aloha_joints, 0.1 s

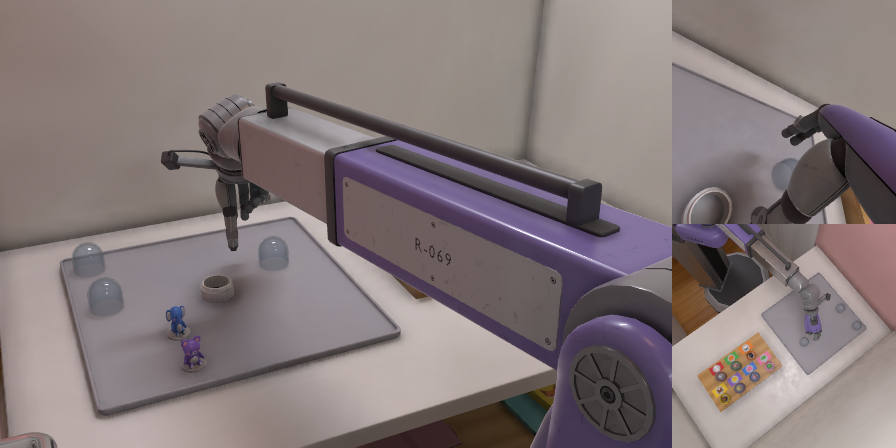R joints 27 86 181 -23 -56 40, 711 -385 97, 0 -1 -100, 52 -85 0, 85, tips 15 -3 122, 24 97 121, 6 98 123, -8 31 78, -18 32 70. Torso joints 641. Base. Camera 60 447 605, 44 -78 -43, -87 -49 0
[0.466, 1.505, 0.181, -0.403, -0.973, 0.695, 0.91, 0.015, -0.003, 0.122, 0.024, 0.097, 0.121, 0.006, 0.098, 0.123, -0.008, 0.031, 0.078, -0.018, 0.032, 0.070, 0.641, 0.000, 0.000, 0.000]

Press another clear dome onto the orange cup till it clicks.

[0.383, 1.504, 0.192, -0.430, -1.003, 0.764, 0.92, 0.015, -0.003, 0.122, 0.024, 0.097, 0.121, 0.006, 0.098, 0.123, -0.008, 0.031, 0.077, -0.018, 0.032, 0.070, 0.641, 0.000, 0.000, 0.000]
